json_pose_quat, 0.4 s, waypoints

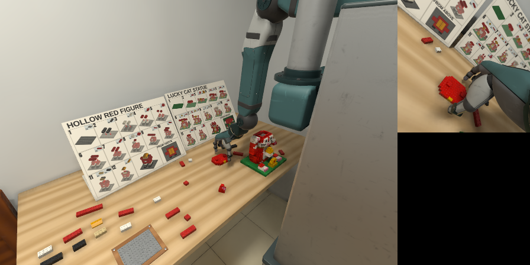R 127 505 37, 1 0 -100, 14 99 0, 51, tips 15 2 124, 15 92 125, 6 44 74. Base. Camera -429 40 533, 59 66 -47, 74 -68 -3
{"arm": {"position": [0.127, 0.505, 0.037], "rotation": [0.006, 0.072, 0.997, -0.001], "gripper": 0.051, "thumb": [0.015, 0.002, 0.124], "index": [0.015, 0.092, 0.125], "middle": [0.006, 0.044, 0.074]}, "base": [0.000, 0.000, 0.000]}

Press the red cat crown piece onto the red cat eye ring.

{"arm": {"position": [0.121, 0.511, 0.016], "rotation": [0.006, 0.068, 0.998, -0.001], "gripper": 0.044, "thumb": [0.015, 0.007, 0.124], "index": [0.015, 0.086, 0.125]}}
